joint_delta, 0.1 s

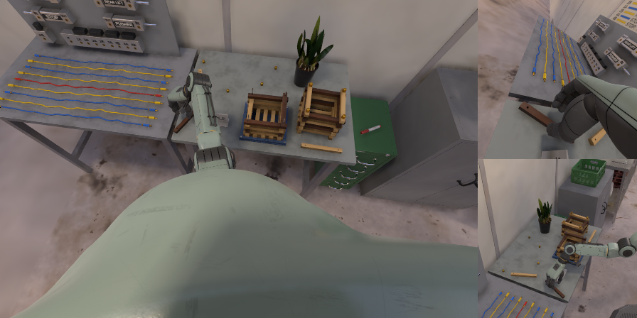R joints -2 36 56 27 -66 -50, 762 116 65, 0 -1 -100, 70 71 -1, 36, tips 20 29 149, 30 84 150, 8 84 150, -14 48 80. Torso joints 779. Base. Camera 92 -11 878, 43 -8 -90, -19 -98 0

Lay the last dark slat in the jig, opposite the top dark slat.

R501503483509511490499t501500500i500500500r500500500 B500500500
